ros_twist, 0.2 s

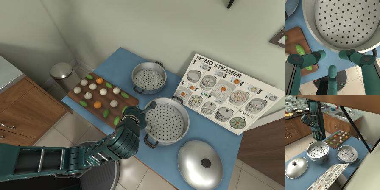R 511 -15 173, 27 9 -96, -35 -92 -19, 32, tips 0 -25 153, 21 12 152, -21 12 152. Base. Camera 437 -174 739, 23 44 -87, 90 -44 1

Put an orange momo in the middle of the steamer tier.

twist: {linear: {x: -0.144, y: 0.248, z: -0.025}, angular: {x: -0.18, y: -0.03, z: -0.01}}
gripper: {position: 0.032}
thumb: {thumb_x: 0.000, thumb_y: 0.000, thumb_z: 0.000}
index: {index_x: 0.000, index_y: 0.000, index_z: 0.000}
middle: {middle_x: 0.000, middle_y: 0.000, middle_z: 0.000}
cmd_vel: {linear: {x: 0.000, y: 0.000}, angular: {z: 0.00}}
